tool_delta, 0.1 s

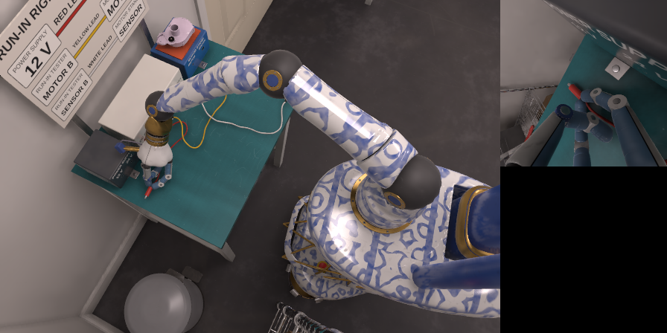R -303 1007 288, -25 78 -57, 33 62 71, 14, tips 0 28 100, 8 -1 144, -8 -1 144. Base. Camera 1021, -2 95 32, 100 2 0

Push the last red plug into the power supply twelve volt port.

R500490488501501503486t500500500i489499494m511498494 B500500500
